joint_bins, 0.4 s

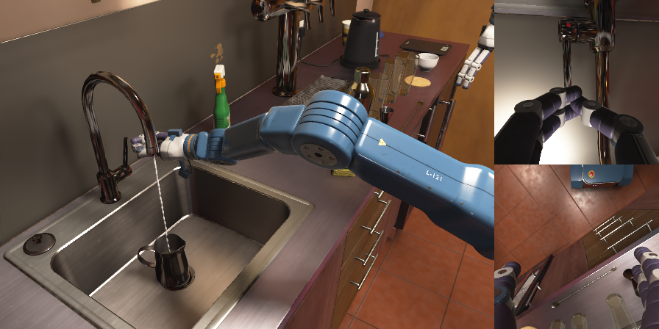R joints 161 0 84 0 -76 -90, 547 -225 1132, 0 0 -100, 0 100 0, 126, tips 0 -75 146, 12 74 147, -12 74 147. L joints 134 46 73 -157 -39 37, 694 715 1057, 66 73 -18, -72 68 10, 0, tips 0 2 143, 12 -2 146, -12 -3 146. Torso joints 665. Camera -187 785 1566, 77 -31 -56, -38 -92 -1

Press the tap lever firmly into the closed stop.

128 128 128 128 128 128 255 128 128 128 128 128 128 128 128 128 102 119 102 129 140 145 0 128 134 131 128 123 130 128 123 130 128
